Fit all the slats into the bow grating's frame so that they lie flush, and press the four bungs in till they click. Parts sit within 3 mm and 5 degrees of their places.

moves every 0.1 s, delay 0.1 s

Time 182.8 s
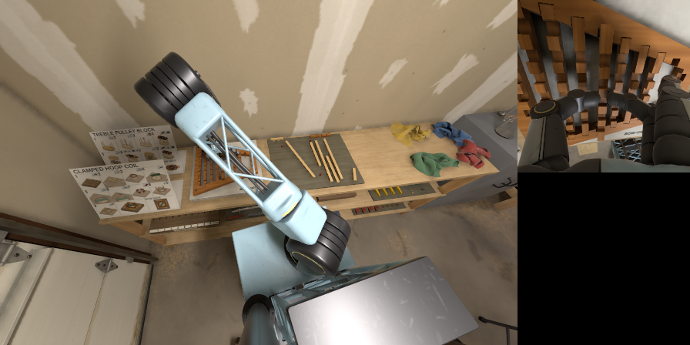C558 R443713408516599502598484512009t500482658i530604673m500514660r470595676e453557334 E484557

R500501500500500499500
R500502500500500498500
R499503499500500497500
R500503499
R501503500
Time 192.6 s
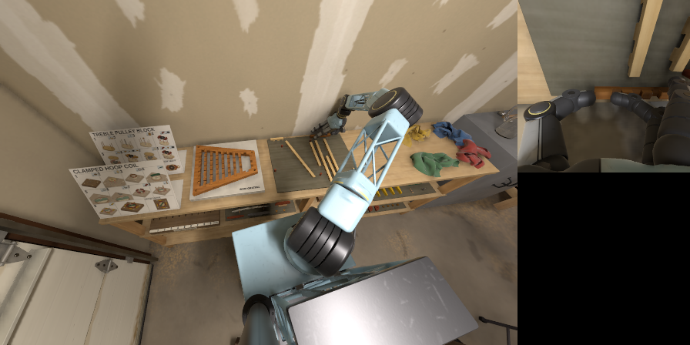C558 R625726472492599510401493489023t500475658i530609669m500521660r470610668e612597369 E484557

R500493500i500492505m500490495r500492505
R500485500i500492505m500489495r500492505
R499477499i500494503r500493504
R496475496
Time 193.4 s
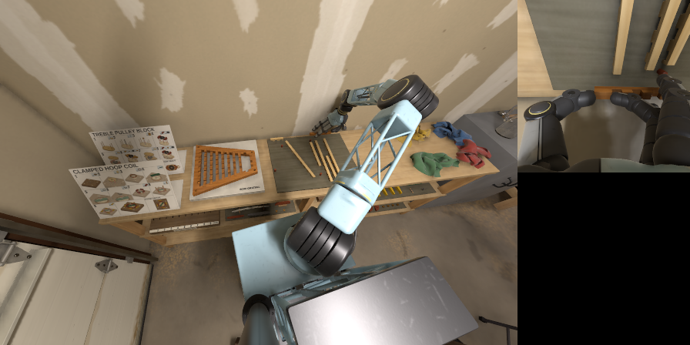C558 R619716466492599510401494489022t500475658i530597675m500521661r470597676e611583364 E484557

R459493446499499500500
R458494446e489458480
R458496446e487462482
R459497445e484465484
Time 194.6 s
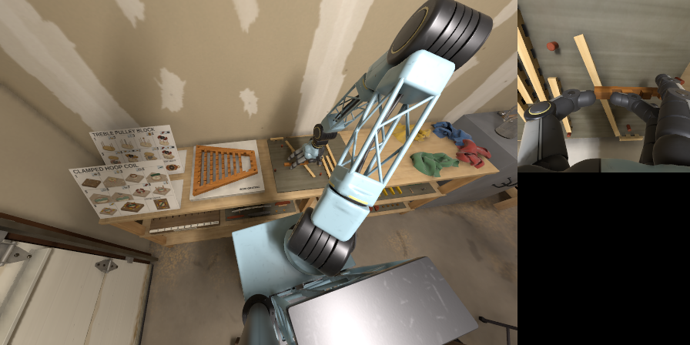C558 R566715397492599510401493488022t500475658i530596676m500521661r470597676e579538352 E484557

R483511477e477501512
R492514489499499500500e487507514
R497515497e494511513
R499513499e496510511
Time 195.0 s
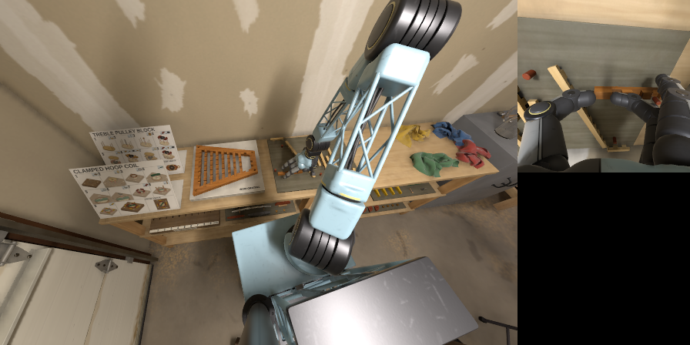C558 R560719389492599510401493488022t500475658i530596676m500521661r470597676e573538356 E484557

R500511501e497509510
R501510501e497508509
R500508500e498506507
R500505500e498504505
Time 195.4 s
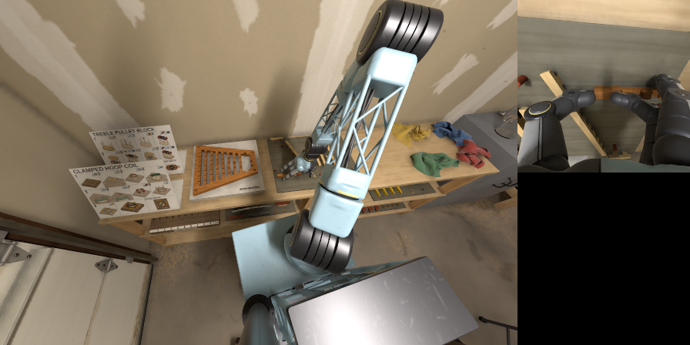C558 R560724389492599509401493487022t500475658i530596676m500521661r470597676e571542360 E484557

Re499502503
R500501500
hold
hold
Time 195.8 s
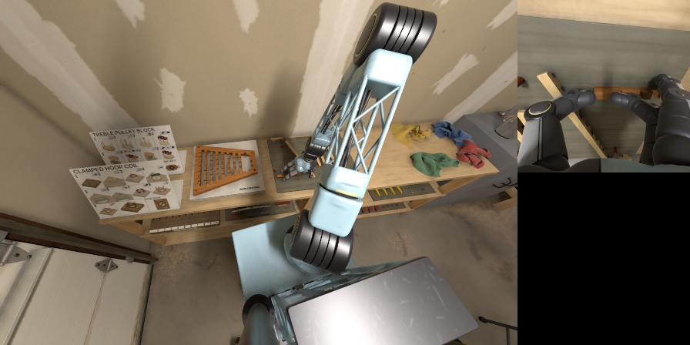C558 R560726389492599509401494487022t500475658i530596676m500521661r470597676e571544361 E484557

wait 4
R499500500
hold
hold
hold
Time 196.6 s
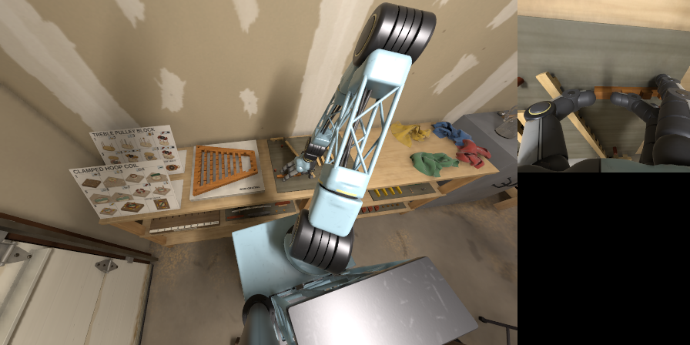C558 R560726389492599509401493487022t500475658i530596676m500521661r470597676e571544361 E484557

Rt500503498m500494497
Rt500499500m500499500
Rm500501500
Rt500499500
Rt500498500m500502500
Rt500497500i500514492m500505500r500513492
Rt500498500i500520488r500520488
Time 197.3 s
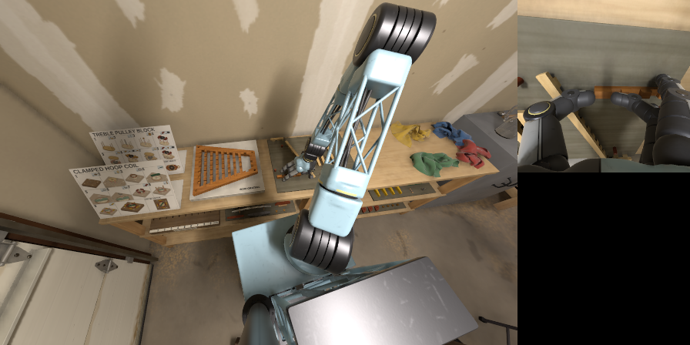C558 R560726389492599509401493487025t500474658i530596676m500522661r470598676e571544361 E484557

Ri500522486r500520487
Ri500516489r500515489
Ri500510492
R500496500i500506495r500505496
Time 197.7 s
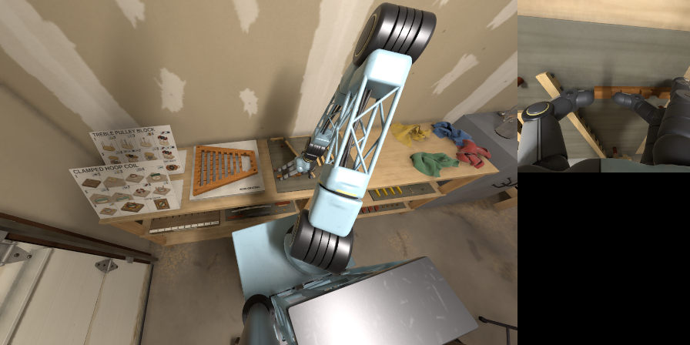C558 R560726389492599509401493487030t500472658i530618662m500526661r470617664e571544361 E484557

R500490500i500503497r500505496
R499480499500504500500i500504497r500505496
R496471499500510500500r500504496
R492468499499518500500t500504500i500502498m500496500
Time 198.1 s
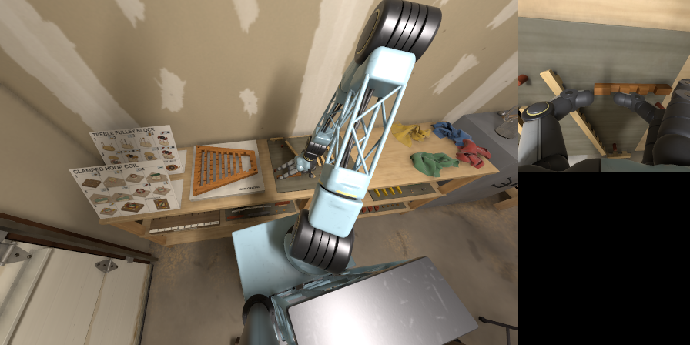C558 R559720389493599510401493491031t500472658i530623658m500526661r470622659e568537356 E484557

R488473499498528500500t500505500m500494500
R485482498497534501500t500505500
R484489499497537502500t500504500m500495500
R484494498497538502500t500503500
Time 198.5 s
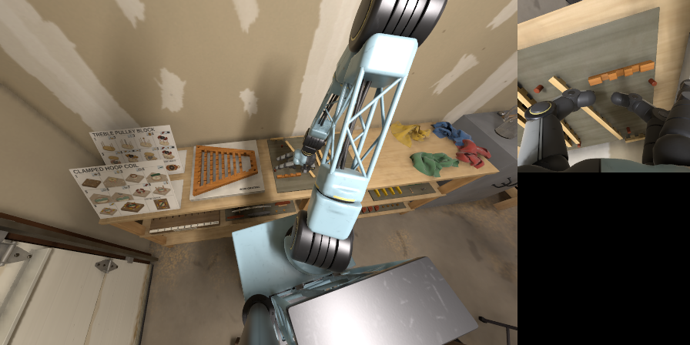C558 R555711388495599510404493526022t500476658i530625657m500521661r470624657e558530351 E484557

R483498498498539502500t500498499m500498499
R483501498498539502500t500501499i500498502m500496498r500498502
R484502498499538502500i500500499m500500499r500501500
R485505498499537503500t500501500i500499500m500499500r500500501
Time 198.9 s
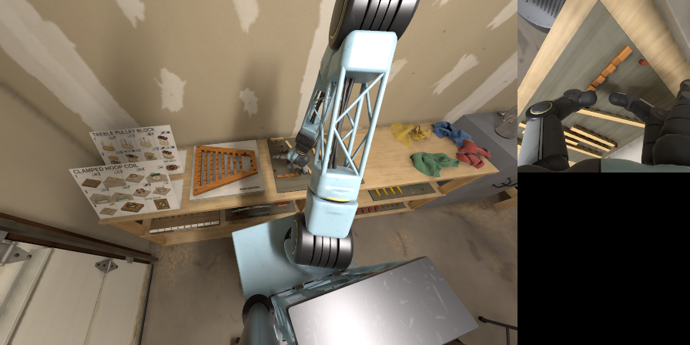C558 R549709388497600509433491574018t500477658i530625657m500518660r470624657e547529352 E484557

R485509498500535503500t500502500i500501499m500502501r500501499
R488515498500529502500
R491520499500521501500r500501499
R494520499500512501500
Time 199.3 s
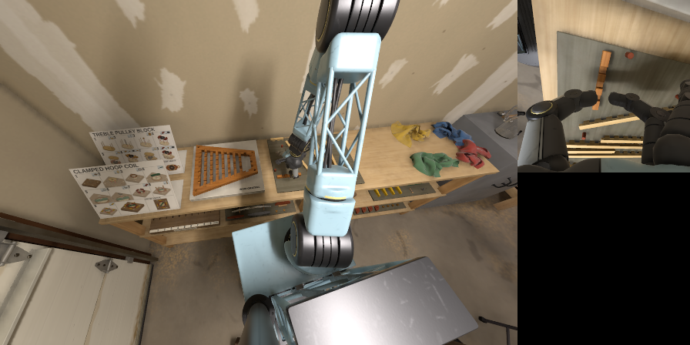C558 R543713387498599510477490597017t500478658i530625656m500518660r470625657e542532355 E484557

R497517500500505501500
R500511500
hold
hold
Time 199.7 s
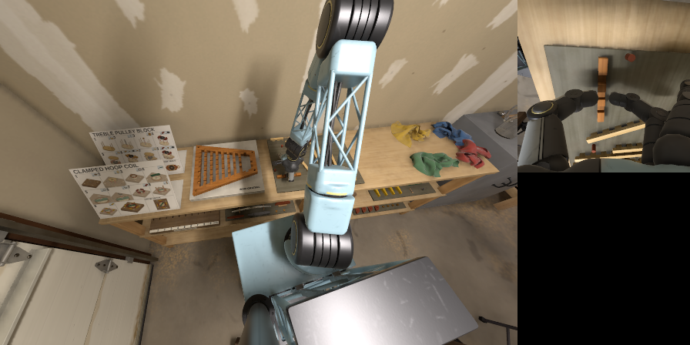C558 R541720387499600510489490599016t500479658i530625657m500519660r470625657e546537361 E484557

hold
hold
hold
hold
hold
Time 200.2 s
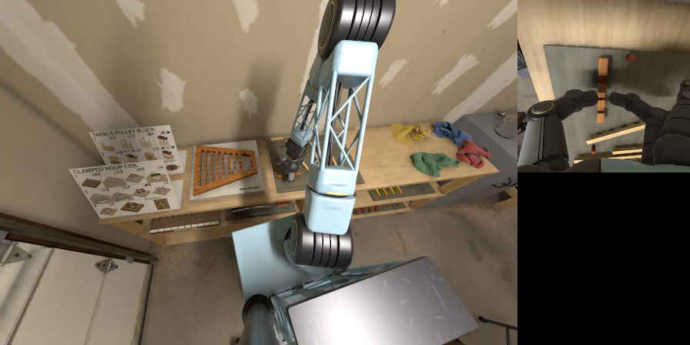C558 R541720387499599510488490599016t500479658i530625657m500519660r470625657e547538361 E484557

R501500500
hold
hold
hold
R501504499
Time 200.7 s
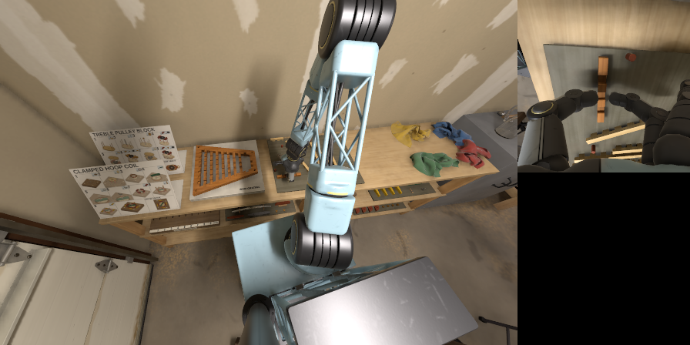C558 R541720387499599510488490599016t500479658i530625657m500519660r470625657e547538361 E484557

R502509499
R503512500e519512509
R502511501501500500500e519512508
R501509500e514510507
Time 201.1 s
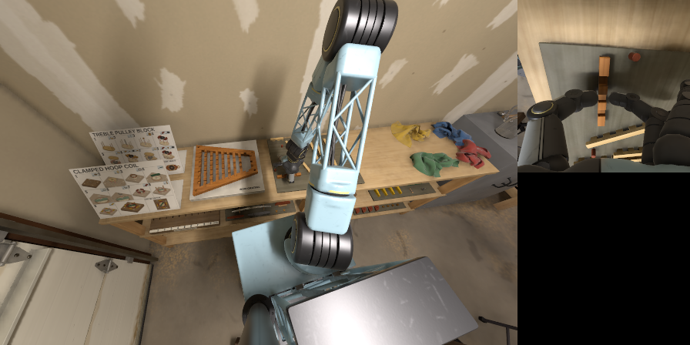C558 R542724387499599510488490599016t500479658i530625657m500519660r470625657e551541363 E484557

R499507499e508507505
Re505504502
hold
hold
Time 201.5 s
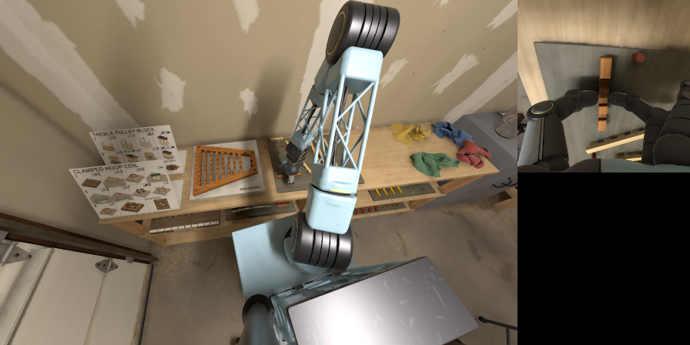C558 R542726386499599511488489599016t500479658i530625657m500519660r470625657e555544366 E484557

R500500500t500501500m500498500
Rt500505500m500495500
hold
Rm500495500
Rt500501500m500499500
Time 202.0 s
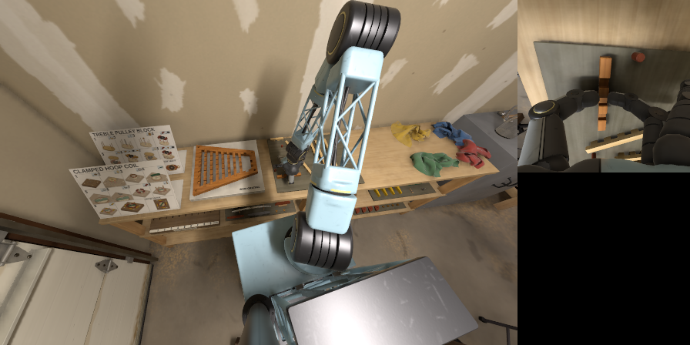C558 R542726387499599511488489599010t500482658i530625657m500515660r470625657e555544366 E484557

Rt500500499i500499501m500497498r500499501
Rt500502498i500494505m500495497r500494505
Ri500493506r500493506
Rt500503499i500493506m500495498r500493506
Ri500492506m500494497r500492506
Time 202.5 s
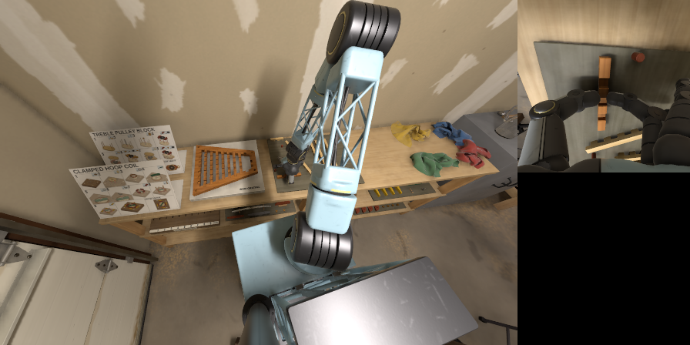C558 R542726387499599511488489599009t500482657i530620661m500514660r470620661e555544366 E484557

Rt500504498i500492506m500493497r500492506
R500499500i500492506m500492496r500492506
R500493500i500492505r500492505
R500486500t500505498i500492505r500492505
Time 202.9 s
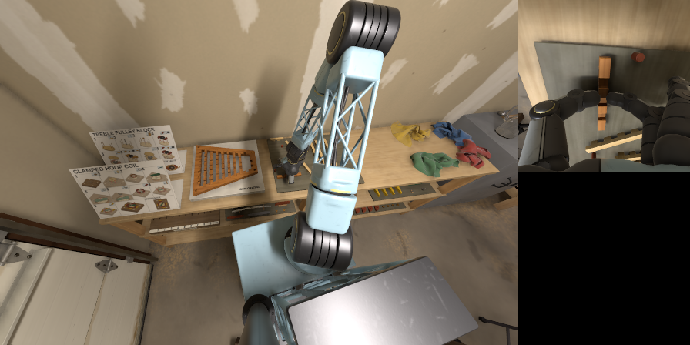C558 R542726387499599511488489599009t500482658i530611668m500514660r470611668e555543365 E484557

R499476500i500493504r500493504
R498469501500502500500i500493504r500493504
R493469503500505499500
R489473504500508499500i500495503r500495503
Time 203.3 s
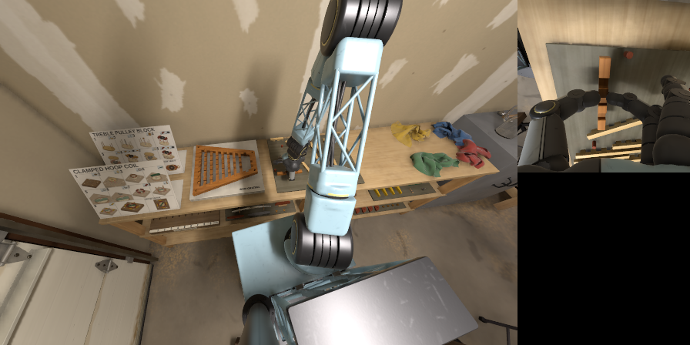C558 R542716387499599511490489599009t500482658i530602673m500514660r470602673e547535359 E484557

R485478506500510500500
R482484507500512500500e455491485
R479490508500515499500e455497490
R476493509500516499500
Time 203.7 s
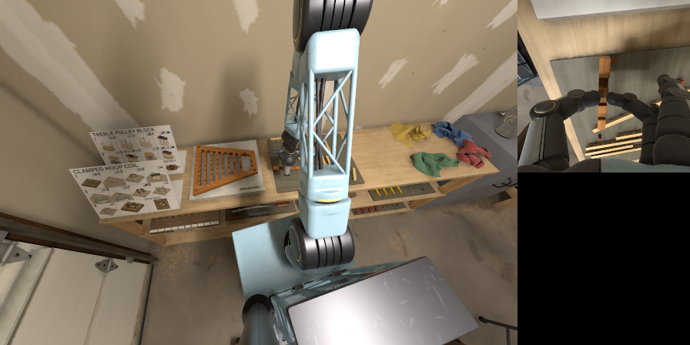C558 R535707389500599511506489599009t500482658i530598675m500514660r470599675e528528351 E484557

R475494509500517499500
R474494509500518500500e455503489
R472495511501519499500e458505489
R472496511501519499500e458506489
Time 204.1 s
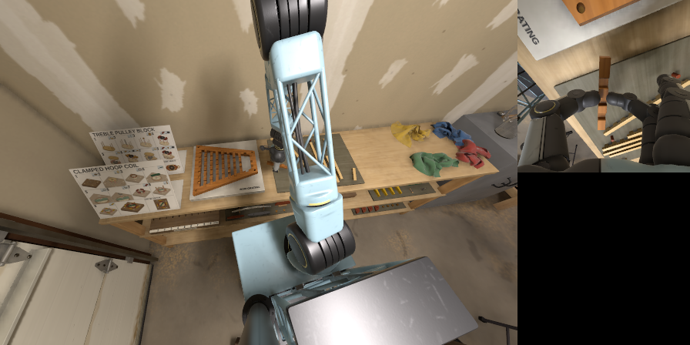C558 R525705394503599511531488594009t500482658i530598675m500514660r470598675e510528347 E484557

R471498510501519499500e458508489
R469498511501521499500e458511488
R468499513501523499500e458513488
R466500513500524500500e459515489
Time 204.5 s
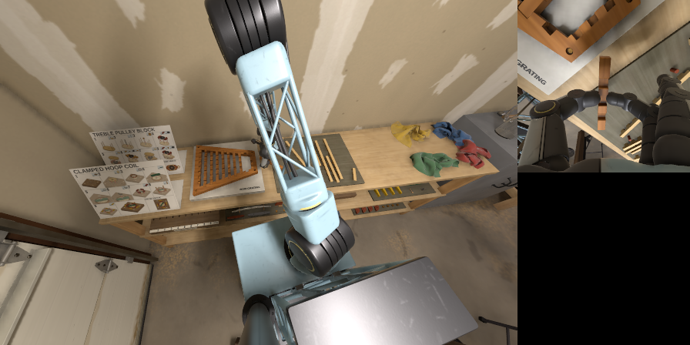C558 R513703398508599511557487581009t500482658i530598675m500514660r470598675e492532342 E484557

R464502514500525499500e457518489
R463504515501526499500e452524487
R462505515501526499500
R459506515501528499500
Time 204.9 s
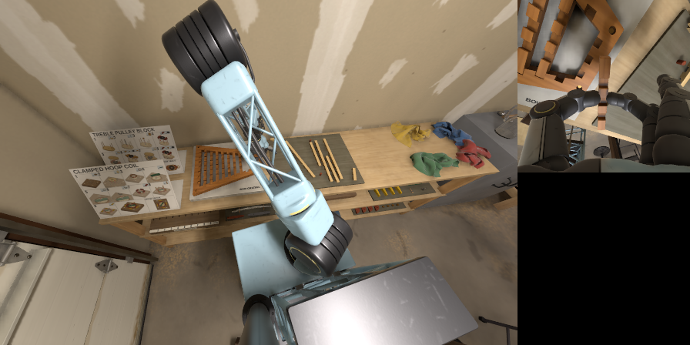C558 R498704404512599508582486555009t500482658i530598675m500514660r470598675e474539337 E484557

R456508517501531499500
R461512515501527499500e461536494
R471516511500520499500e475529501
R486516507500512500500
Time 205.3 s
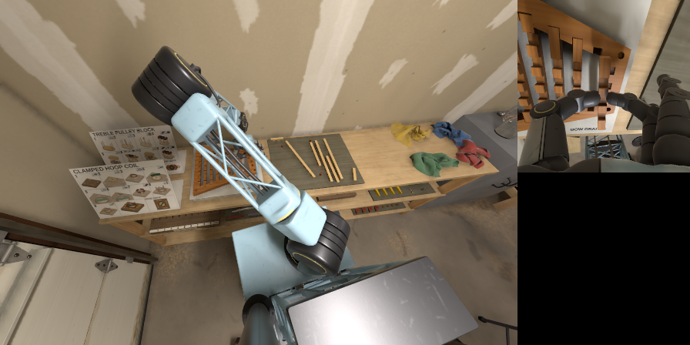C558 R482708411516599503597484519009t500482658i530598675m500514660r470598675e455554332 E484557

R495514503
R499509500
hold
hold
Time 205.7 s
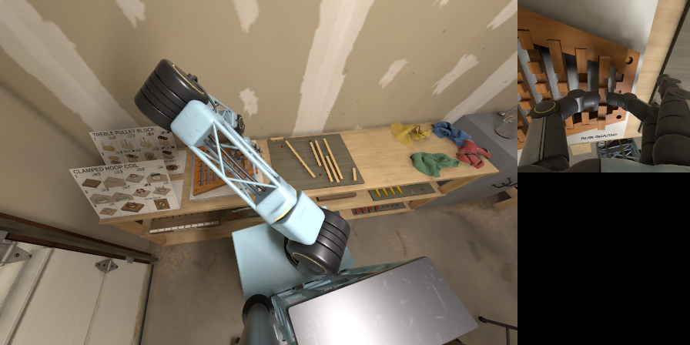C558 R479713412516599501598484512009t500482658i530598675m500514660r470598675e450560334 E484557

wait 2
R501500500
R501502499501500499500
R501503499502500498500
R501503499501500498500
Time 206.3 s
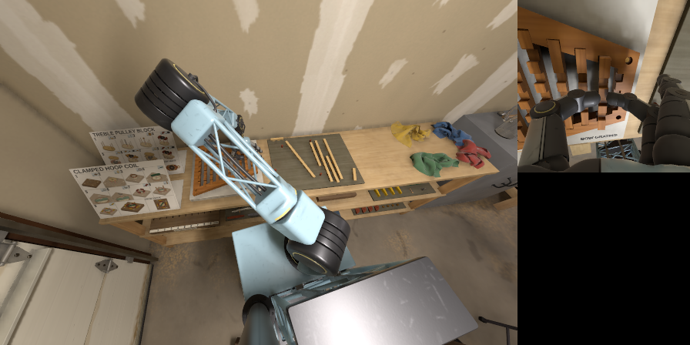C558 R479714412516599502598484512009t500482658i530598675m500514660r470598675e450560334 E484557

R501503499
R501503500
R500503500
R498502500
